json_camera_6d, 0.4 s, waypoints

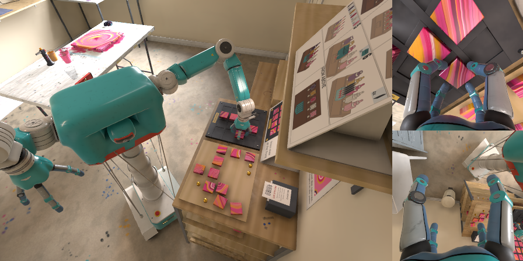R -400 159 558, 5 64 77, 83 -46 33, 126, tips 0 -73 123, 72 0 123, 0 72 123, -72 0 123. L 253 17 1141, 5 64 77, 94 24 -25, 52, tips 0 32 123, 33 0 123, 0 -33 123, -32 0 123. Base. Camera 1781, -4 -64 -76
{"right": {"position": [-0.400, 0.159, 0.558], "rotation": [-0.560, -0.622, 0.547, 0.827, -0.457, 0.327], "gripper": 0.126, "thumb": [0.000, -0.073, 0.123], "index": [0.072, 0.000, 0.123], "middle": [0.000, 0.072, 0.123], "ring": [-0.072, 0.000, 0.123]}, "left": {"position": [0.253, 0.017, 1.141], "rotation": [0.341, -0.734, 0.588, 0.939, 0.236, -0.250], "gripper": 0.052, "thumb": [0.000, 0.032, 0.123], "index": [0.033, 0.000, 0.123], "middle": [0.000, -0.033, 0.123], "ring": [-0.032, 0.000, 0.123]}, "base": [0.000, 0.000, 0.000]}

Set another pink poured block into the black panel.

{"right": {"position": [-0.400, 0.159, 0.558], "rotation": [-0.560, -0.622, 0.547, 0.827, -0.457, 0.327], "gripper": 0.126, "thumb": [0.000, -0.073, 0.123], "index": [0.072, 0.000, 0.123], "middle": [0.000, 0.072, 0.123], "ring": [-0.072, 0.000, 0.123]}, "left": {"position": [0.240, 0.018, 1.113], "rotation": [0.459, -0.697, 0.551, 0.887, 0.328, -0.325], "gripper": 0.054, "thumb": [0.000, 0.034, 0.123], "index": [0.033, 0.000, 0.123], "middle": [0.000, -0.034, 0.123], "ring": [-0.034, 0.000, 0.123]}, "base": [0.000, 0.000, 0.000]}
